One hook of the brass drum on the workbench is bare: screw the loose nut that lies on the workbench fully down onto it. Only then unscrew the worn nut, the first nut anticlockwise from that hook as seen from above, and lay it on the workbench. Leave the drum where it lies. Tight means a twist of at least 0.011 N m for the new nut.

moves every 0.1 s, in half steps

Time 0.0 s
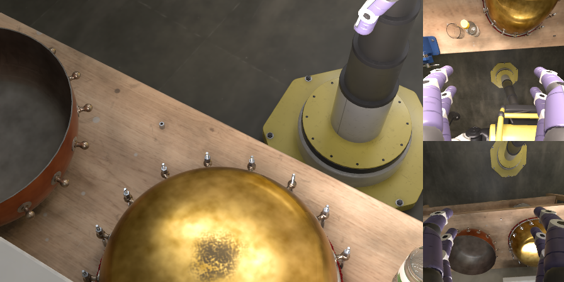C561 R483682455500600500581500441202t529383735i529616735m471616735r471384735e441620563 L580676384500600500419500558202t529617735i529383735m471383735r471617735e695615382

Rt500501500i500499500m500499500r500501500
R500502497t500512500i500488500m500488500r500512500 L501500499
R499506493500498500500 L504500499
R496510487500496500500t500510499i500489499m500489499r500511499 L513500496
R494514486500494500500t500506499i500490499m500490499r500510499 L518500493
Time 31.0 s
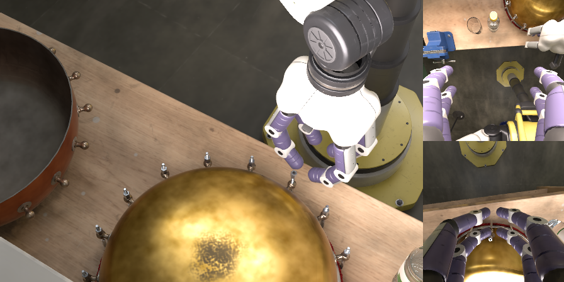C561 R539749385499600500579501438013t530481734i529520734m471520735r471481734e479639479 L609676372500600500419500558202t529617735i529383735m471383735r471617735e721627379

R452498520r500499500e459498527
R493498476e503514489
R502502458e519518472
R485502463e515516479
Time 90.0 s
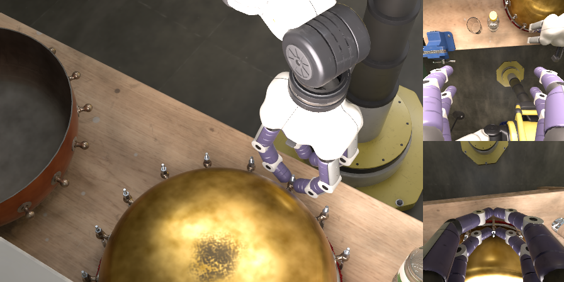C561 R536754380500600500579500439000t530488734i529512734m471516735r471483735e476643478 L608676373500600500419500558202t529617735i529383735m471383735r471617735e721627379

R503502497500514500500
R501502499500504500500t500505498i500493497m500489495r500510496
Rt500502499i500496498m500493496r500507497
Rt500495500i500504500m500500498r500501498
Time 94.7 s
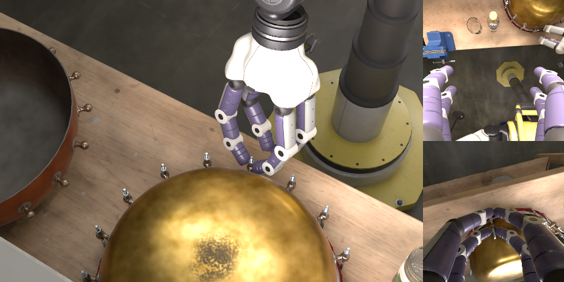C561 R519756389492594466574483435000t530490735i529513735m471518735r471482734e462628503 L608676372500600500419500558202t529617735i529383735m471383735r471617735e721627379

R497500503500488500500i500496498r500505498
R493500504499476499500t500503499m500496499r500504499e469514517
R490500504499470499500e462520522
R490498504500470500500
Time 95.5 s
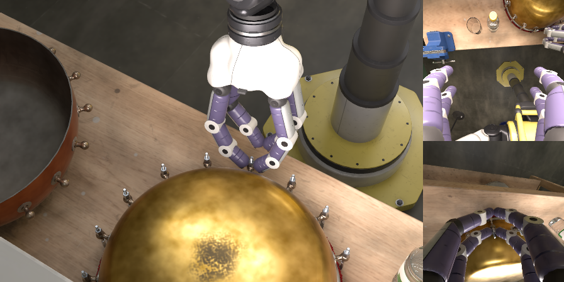C561 R517756390504594465593483466000t530490734i529512734m471517734r471483734e447638509 L608676373500600500419500559202t529617735i529383735m471383735r471617735e721627379

R490502502501472499500e466530512
R492500500501474499500t500502499
R494500500500484500500i500497499
hold
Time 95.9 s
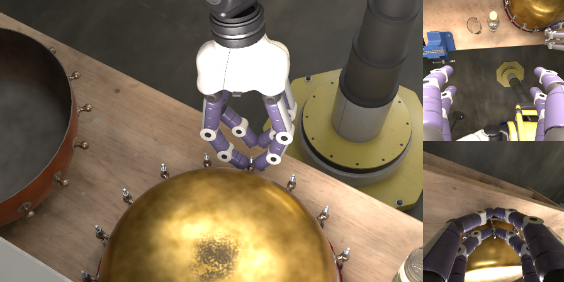C561 R515756390511594467597483484000t530490734i529512734m471517734r471484734e441644511 L608676372500600500419500558202t529617735i529383735m471383735r471617735e721627379

Rt500499499i500500499m500498499r500501499
Rt500493500i500505500m500502500r500498500
Rt500489500i500509500m500504500r500496500
Rm500504500r500496501
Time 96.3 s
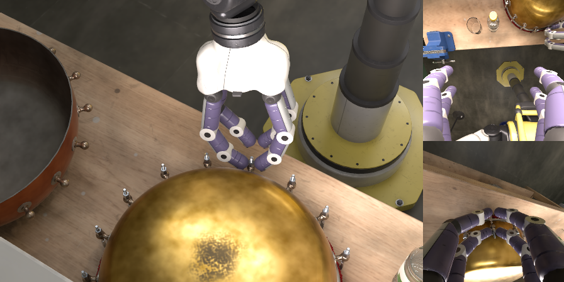C561 R515756391511594467597483484007t530484734i529516734m471519734r471482734e442643511 L608676372500600500419500558202t529617735i529383735m471383735r471617735e721627379

hold
Ri500501500
hold
hold
R506500500497516497500
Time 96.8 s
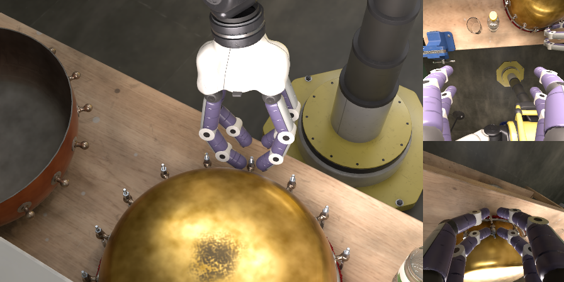C561 R515756391511594467597483483017t530479734i529521734m471521734r471480735e442643511 L608676372500600500419500558202t529617735i529383735m471383735r471617735e721627379

R510502498493534496500
R514502500491542497500e544448498
R516500498490540499500e554442494
R513502496492540500500e558444489
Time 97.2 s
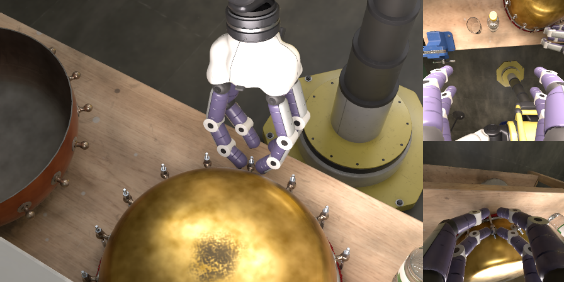C561 R518757390503591459588479458016t530479734i529521734m471521734r471479735e449634511 L608676372500600500419500558202t529617735i529383735m471383735r471617735e721627379

R510502496492540500500
R511502497492540500500
R513500496490536502500
R507500496494522503500
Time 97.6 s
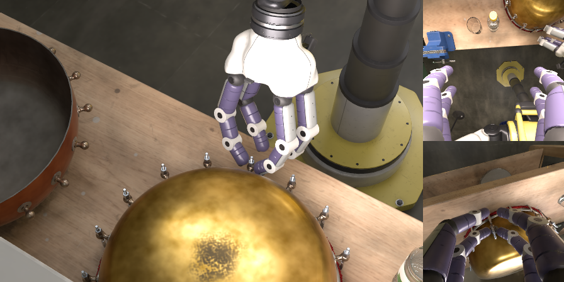C561 R519757388490588454572475436016t530479734i529521734m471521734r471479735e462625507 L608676373500600500419500558202t529617735i529383735m471383735r471617735e720627379

R501500499499508501500t500504500i500496500m500496500r500505500
R497500500
Rt500504501i500496501r500506500
Rt500504500i500496500m500501500r500501499
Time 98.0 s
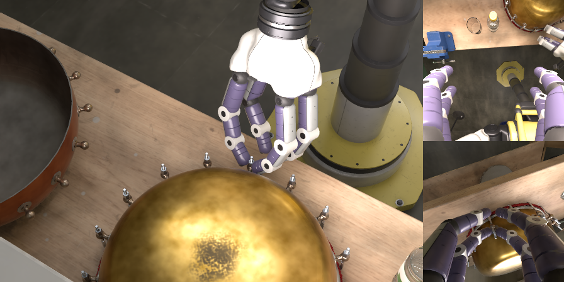C561 R519757388488588454570475433009t530483734i529517734m471518735r471483735e464624506 L608676373500600500419500559202t529617735i529383735m471383735r471617735e721627379

Rt500505500i500495500r500500499
Rt500505500i500494500
Rt500505500i500495500
Rt500500499i500499500m500499500r500502500
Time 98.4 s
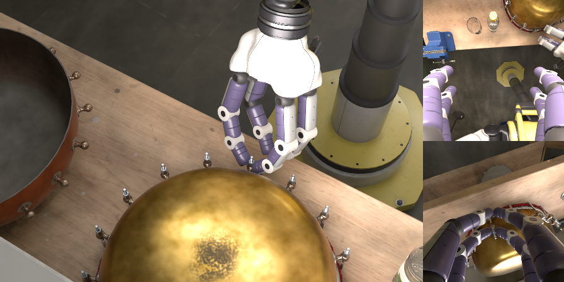C561 R519757388488588454570475434000t530489735i529512735m471519734r471482735e464624506 L608676372500600500419500558202t529617735i529383735m471383735r471617735e721627379

Rt500505497i500491496m500490497r500511496
R499500501500494500500t500508496i500487493m500486495r500515494
R499500501500490500500t500516493i500477488m500476489r500525488
R497500503500488500500t500511495i500484492m500483493r500519492e485504510
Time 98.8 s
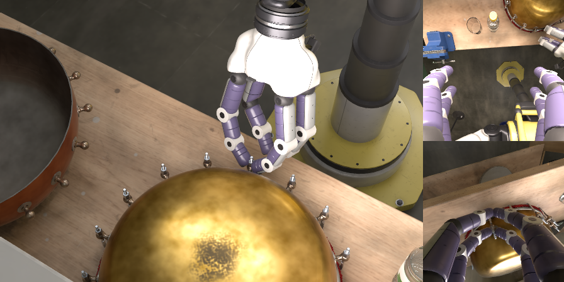C561 R519757388490588454573475437000t530490733i529510733m471516733r471484734e462625506 L608676372500600500419500558202t529617735i529383735m471383735r471617735e721627379

R497500503500488500500t500504498i500493497m500492497r500510496
R497498503500488500500t500498500i500501500m500499500r500502500
R497500503500488500500
R499500501r500503499
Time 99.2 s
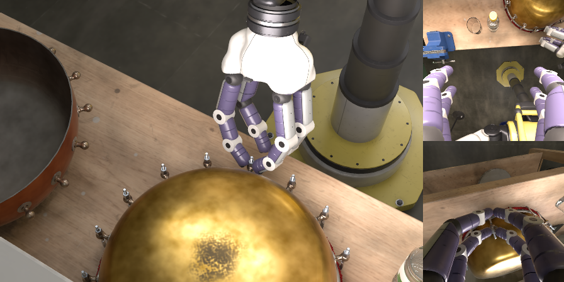C561 R519757389494588453579475444000t530487734i529511734m471517734r471483734e458626509 L608676372500600500419500558202t529617735i529383735m471383735r471617735e721627379

Rm500498499
Rt500509496i500486494m500485494r500516493
Rt500519491i500473486m500471486r500530485
R499500499500498500500t500521489i500470483m500468484r500534483
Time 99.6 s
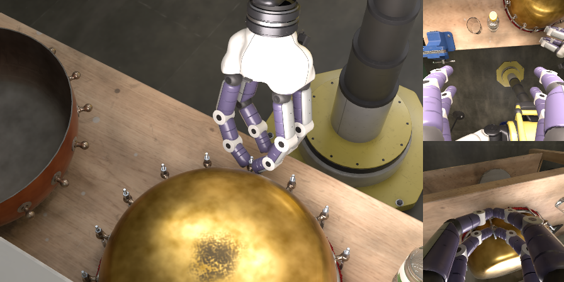C561 R519757389494588453579475444000t530490733i529509733m471516733r471485733e458627509 L608676372500600500419500559202t529617735i529383735m471383735r471617735e721627379

R497500500500490500500t500514493i500479489m500476489r500525489
R494498503499482499500t500508496i500487494m500484493r500517493
R493498504499478499500t500502499i500496498m500492497r500509497
R493500501499476499500t500496501i500504501m500500499r500502500e462522522
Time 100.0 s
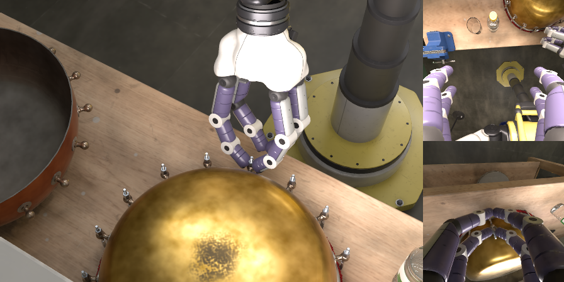C561 R518757390500588453586476455000t530489733i529510733m471516734r471485734e453630511 L608676372500600500419500558202t529617735i529383735m471383735r471617735e721627379

R493500501500478497500
R493500501500478497500t500497500m500499499
R493500501500478500500t500504498i500495497m500492497r500509496
R493500501500478500500t500515493i500480490m500478490r500523489
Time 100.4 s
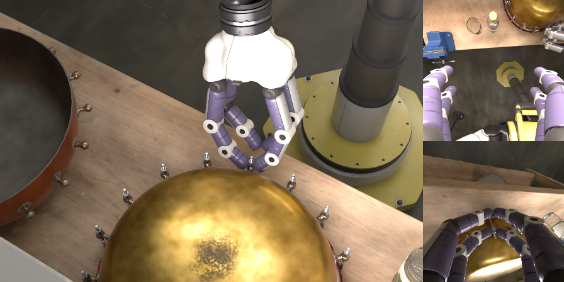C561 R516757390508588454592476470000t530488732i529511732m471517733r471484734e445635515 L608676372500600500419500559202t529617735i529383735m471383735r471617735e721627379

R493500501499478499500t500524489i500467483m500465483r500535482
R493500501499478499500t500520490i500472485m500468484r500533483e468530516
R493500501499478499500t500513494i500480490m500476489r500525488
R494500500500478500500t500506497i500489495m500484494r500517493
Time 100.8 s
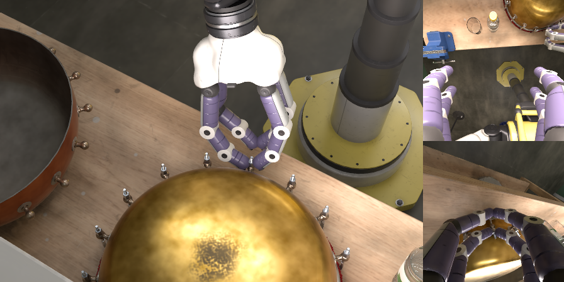C561 R515757390516588456596476485000t530490732i529509731m471516733r471485733e438642518 L608676372500600500419500559202t529617735i529383735m471383735r471617735e721627379

R493500499500478497500t500500499i500497499m500492497r500509496
R494500500500480497500t500495501i500505502m500499500r500501500
R496502501499488499500m500499500
Rt500497501
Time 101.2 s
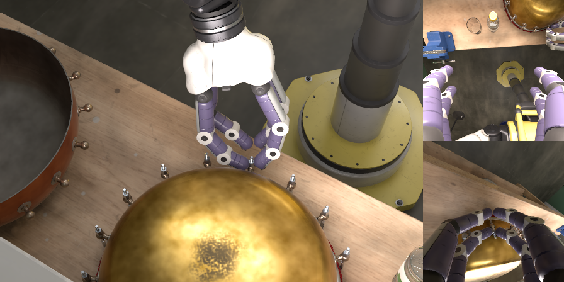C561 R514757391521588458597475497002t530485733i529513733m471517734r471484734e433649519 L608676372500600500419500559202t529617735i529383735m471383735r471617735e721627379

Rt500497501i500504501m500499500r500501499
Rt500494501i500507501m500502500r500498500
Rt500493501i500509501m500503500r500496500
Ri500507501m500503501r500496501
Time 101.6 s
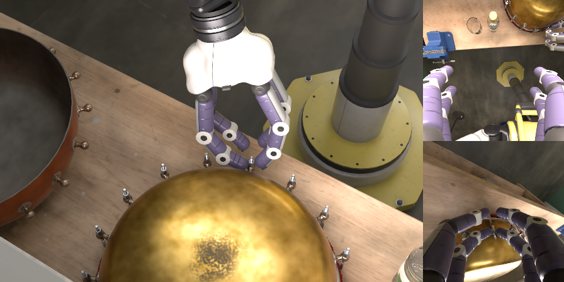C561 R514757391521588458597475497017t530478734i529521734m471519734r471481734e433649520 L608676372500600500419500558202t529617735i529383735m471383735r471617735e721627379

hold
Ri500501500
Rt500501501r500499500
Ri500499500
Rt500501500
hold
R501498499504502501500t500501500i500499500
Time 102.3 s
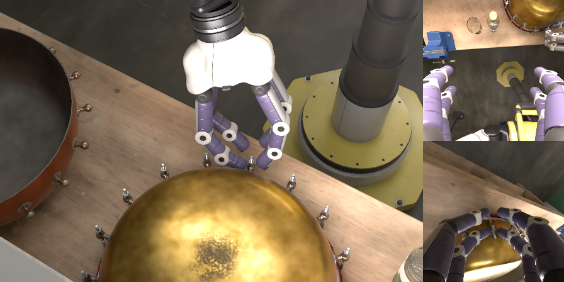C561 R514757391521588458597475496018t530478734i529522735m471521735r471479735e433649520 L608676372500600500419500558202t529617735i529383735m471383735r471617735e721627379

R504492496524510510500e531498449
R508486491543520519500t500502500i500498500m500499500r500501500e558508398
R514482486555524523500t500503499i500496499m500495498r500505498e581522363
R515482484561526523500t500501500i500499500m500499500r500501500e596540348
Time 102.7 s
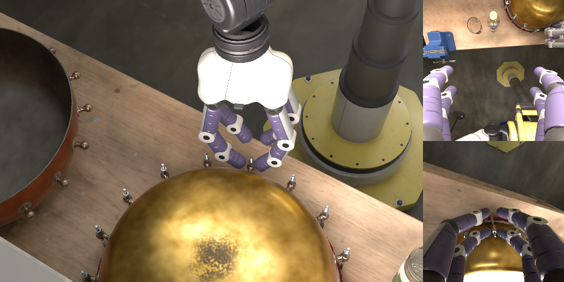C561 R515754390506599486597490477013t530481734i529519734m471519734r471481734e442652503 L608676373500600500419500558202t529617735i529383735m471383735r471617735e720627379

R513490490544518518500e577538387
R507500496518508510500
R501500501
L500498503
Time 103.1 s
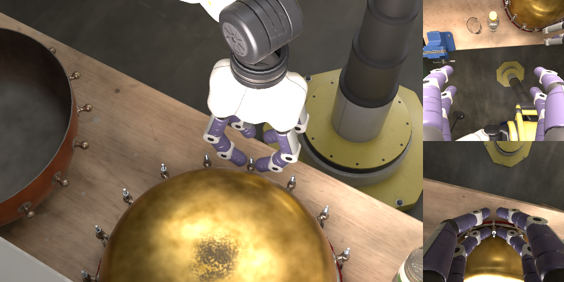C561 R516754390501600500596499470014t530480735i529520734m471520735r471480735e452657488 L608676373500600500419500559202t529617735i529383735m471383735r471617735e720627379

hold
R494502497
R486500494
R492500503
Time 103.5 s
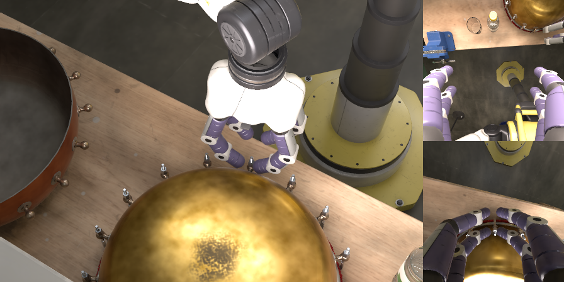C561 R515754389500600500596500471014t530480735i529520734m471521735r471480735e451657488 L608676373500600500419500558202t529617735i529383735m471383735r471617735e721627379

R503500517m500499499
R502500527
R489498528
R482500524m500498499
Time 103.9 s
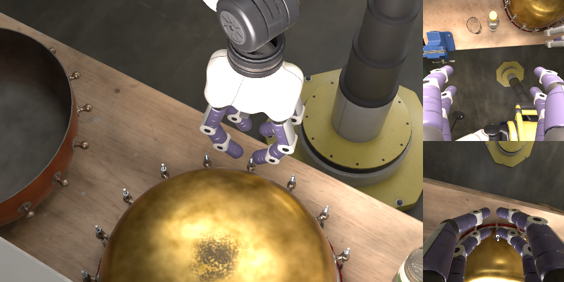C561 R514754395500600499596500471014t530480735i529520734m471521735r471480735e449656492 L608676373500600500419500558202t529617735i529383735m471383735r471617735e721627379

R486500517m500497499e489494514
R525500500503500500500e517490489
R572498481m500499500e548492457
R558500475m500501500
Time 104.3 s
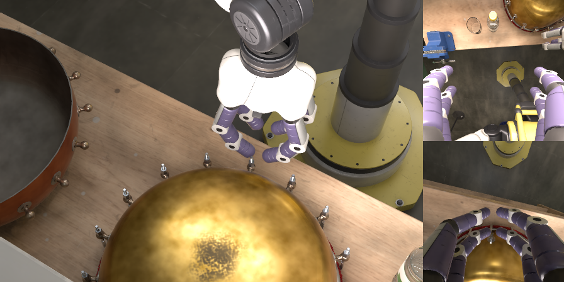C561 R522754394500600500596500471014t530480735i529520734m471519734r471480735e451655490 L608676373500600500419500559202t529617735i529383735m471383735r471617735e721627379

R498500482
R466500481
R473500471
R481500473
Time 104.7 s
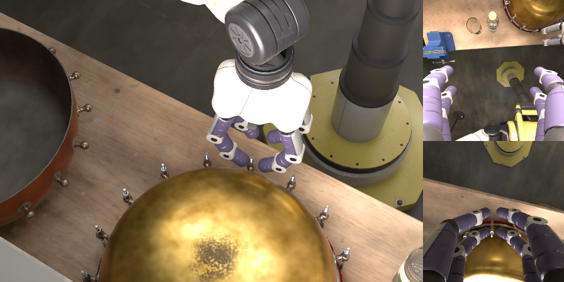C561 R517754389500600501596500471014t530480735i529520734m471520734r471478735e453657487 L608676373500600500419500559202t529617735i529383735m471383735r471617735e720627379

R477500495r500502499e492498509
R482500516
R496498524
R500500525
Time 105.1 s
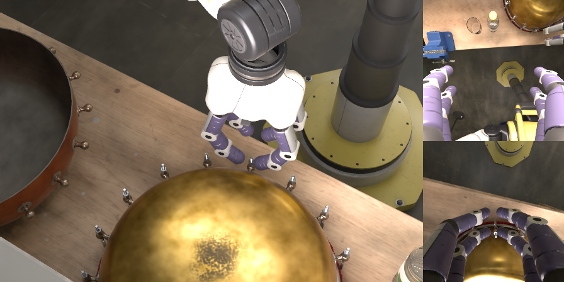C561 R515754392500600500596500471014t530480735i529520734m471522735r471480734e451656489 L608676373500600500419500559202t529617735i529383735m471383735r471617735e721627379

R489500526m500497500
R482500524
R486500520
R524500501m500497499e513494490
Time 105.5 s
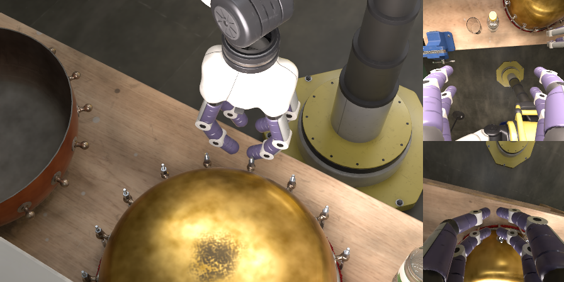C561 R513754396500600499596500471014t530480735i529520734m471519735r471480734e447656494 L608676373500600500419500559202t529617735i529383735m471383735r471617735e721627379

R572500481m500499500e546490458
R558498473m500501500
R503500480
R466500481
